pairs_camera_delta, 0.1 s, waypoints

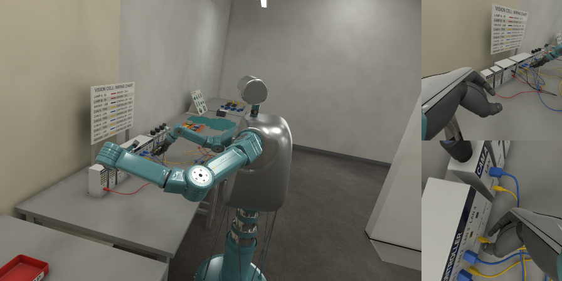R -367 79 1578, -78 50 -37, -3 56 83, 10, tips 15 30 124, 15 64 125, 7 44 73. L -339 117 977, 25 57 78, 83 28 -47, 12, tips 15 -28 125, 15 -66 125, 6 -43 74. Base. Camera 694, 14 -94 -31

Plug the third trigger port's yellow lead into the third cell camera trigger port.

R: position x=+11 y=-4 z=-5 rotation rx=+2.9 ry=-4.3 rz=-1.9 grip=+2 thumb thumb_x=+0 thumb_y=-2 thumb_z=+0 index index_x=+0 index_y=+0 index_z=+0 middle middle_x=+0 middle_y=+0 middle_z=-1 | L: position x=+0 y=+0 z=+0 rotation rx=-0.1 ry=-0.1 rz=-0.1 grip=+1 thumb thumb_x=+0 thumb_y=+0 thumb_z=+0 index index_x=+0 index_y=+0 index_z=+0 middle middle_x=+0 middle_y=+0 middle_z=+0 | base forward=+0 left=+0 turn_left=+0.0
